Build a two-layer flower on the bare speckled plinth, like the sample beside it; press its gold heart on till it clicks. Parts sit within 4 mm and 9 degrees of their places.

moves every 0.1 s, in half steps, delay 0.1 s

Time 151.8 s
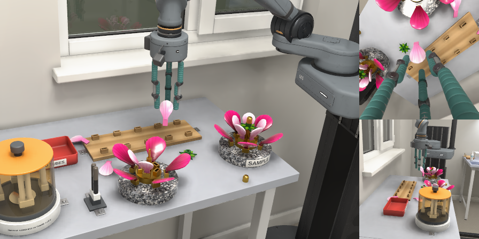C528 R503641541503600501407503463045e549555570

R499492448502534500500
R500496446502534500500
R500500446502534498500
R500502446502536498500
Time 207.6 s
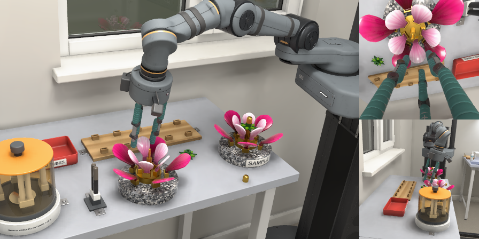C528 R486654514489598517445508417045e541576536

R500506500
hold
hold
R500506500
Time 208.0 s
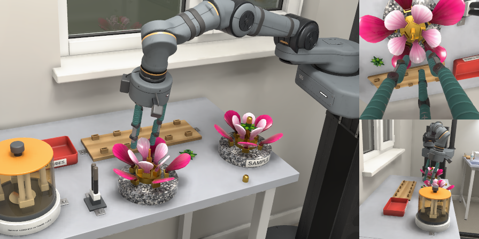C528 R487655514489598517445508417045e541576536

R500512500
R500512500e496516502
R500508500502500500510e498514498
hold
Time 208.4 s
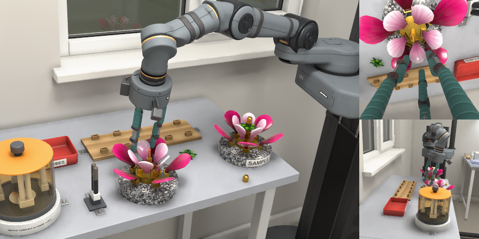C528 R486657514489598518445509417046e541579536

hold
hold
R500496500
R502476496
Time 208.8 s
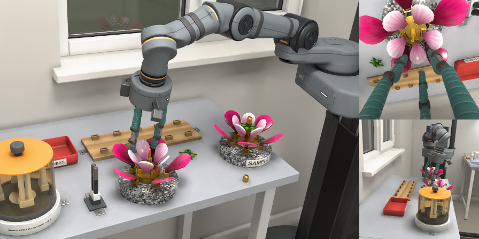C528 R486657514489598518445509417055e541578536

R508456497498500500474
R529444514494508500500
R553446542492518497500
R568470565488528497500
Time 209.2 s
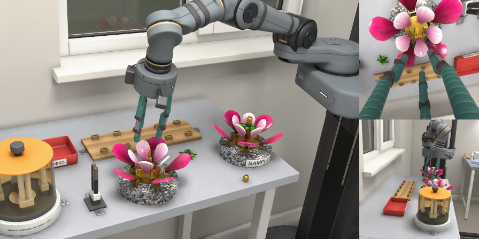C528 R494646519490598514438505422055e545567543

R577502571484532495500
R580532569484532493500
R576548565484532493500
R570562563486530493500
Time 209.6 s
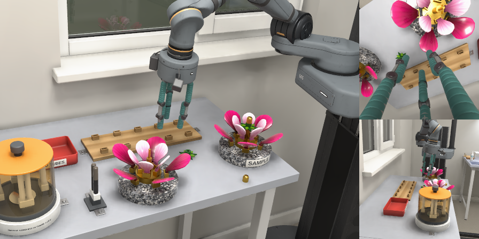C528 R511653533495600504421499439036e554556563

R560570558488526493500
R547574545492520493500
R534568530494514494500
R521556517
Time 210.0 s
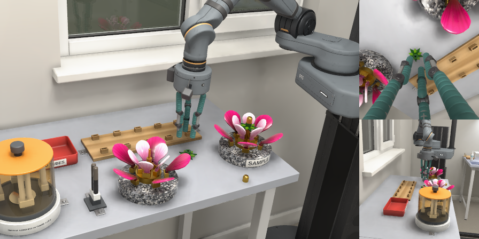C528 R519667542499600500414499449029e557558572

R509538509
R504518502500500500500
R502506500
hold
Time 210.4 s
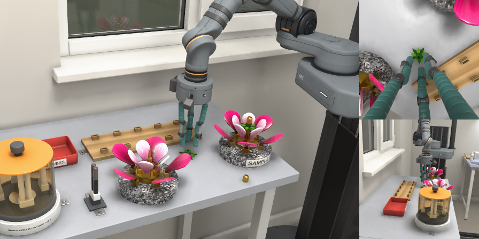C528 R521672543499600499413499450029e557560572

hold
R500516500
R500534500
R498536500e492528495
R498528500e498522500
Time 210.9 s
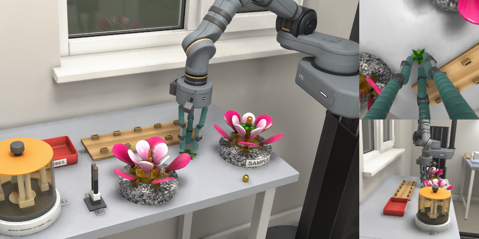C528 R521677543500600500413499450029e555564571

R500520502
R500512500
R500504500
hold
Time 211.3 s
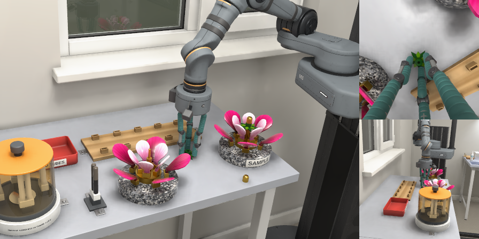C528 R521680543499600499413499450029e555566570

R500500500
R500500500500500500471
hold
hold
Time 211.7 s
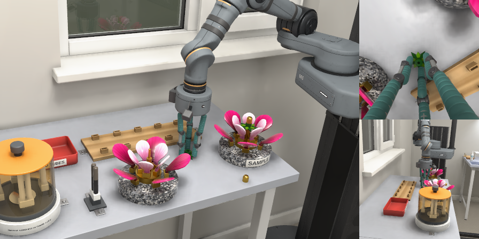C528 R521680543499600499413499450026e555566570

hold
hold
hold
hold
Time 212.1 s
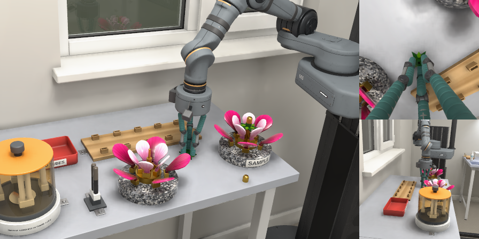C528 R521680543499600499413499450016e555566570

hold
hold
R500494500
R500486500
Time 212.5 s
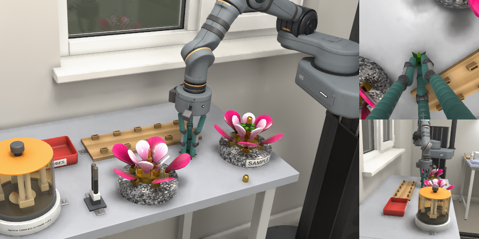C528 R521679543499600499413499450016e555566570

R500480500
R500478500
R500476500
R500478500
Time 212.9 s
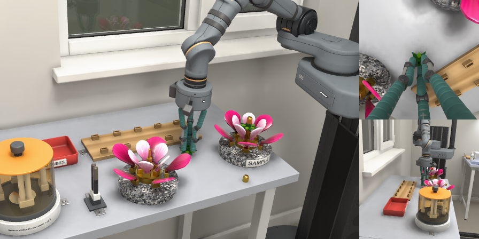C528 R521674543499600499413499450016e556563571

R500486500
hold
R500500500
hold
R500496500
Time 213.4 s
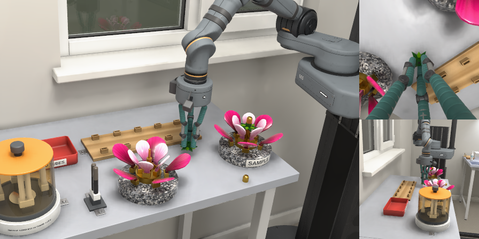C528 R521673543499600499413499450016e556562572

R495480492
R487460481500498500500
R473444460500492500500
R460436441500486500500
